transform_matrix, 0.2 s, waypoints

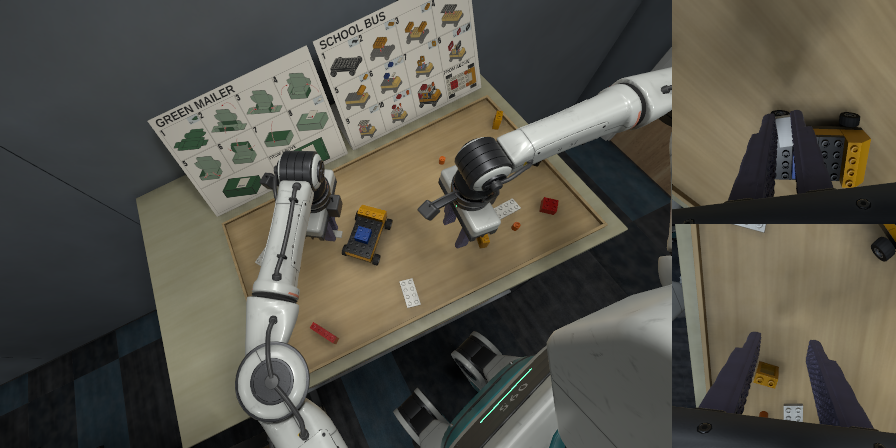R 378 -199 114, 0 0 -100, 92 -38 0, 46. L 566 -4 115, 0 0 -100, 62 -78 0, 15. Base. Camera 258 83 811, 41 -14 -90, -64 -75 -17
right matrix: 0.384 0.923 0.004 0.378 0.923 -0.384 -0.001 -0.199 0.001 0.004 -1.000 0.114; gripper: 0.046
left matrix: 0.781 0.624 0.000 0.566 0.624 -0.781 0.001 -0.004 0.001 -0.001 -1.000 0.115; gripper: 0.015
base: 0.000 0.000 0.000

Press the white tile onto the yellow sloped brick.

right matrix: 0.383 0.924 0.003 0.377 0.924 -0.383 -0.002 -0.199 -0.001 0.003 -1.000 0.113
left matrix: 0.781 0.625 0.003 0.566 0.625 -0.781 0.001 -0.004 0.002 0.001 -1.000 0.115; gripper: 0.000
base: 0.000 0.000 -0.098
